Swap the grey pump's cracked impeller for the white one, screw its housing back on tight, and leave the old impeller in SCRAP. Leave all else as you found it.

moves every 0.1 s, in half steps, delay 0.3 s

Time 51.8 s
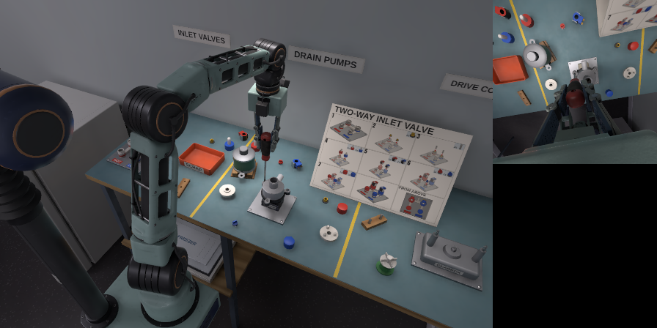C542 R513658444501600500595499468031e456586377

R497504496500386500500
R499504497500388500500
R499504497500384500500
R499504497498384499500
R500504496498384499500
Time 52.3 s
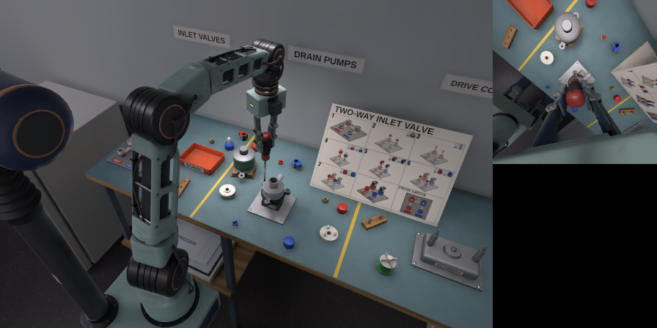C542 R512658444501600501577499564031e457585375

R502504496500386500500
R503504495500388500500
R502504496498388499500
R504504497498388499500
R504504497498386499500
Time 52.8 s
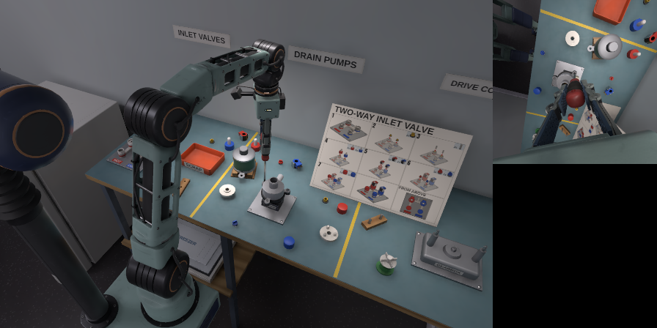C542 R511658443500600501482499598031e459585373

R504504497499386497500
R504504497501386498500
R507504499500386500500
R506504501498388499500
R504504500499388497500
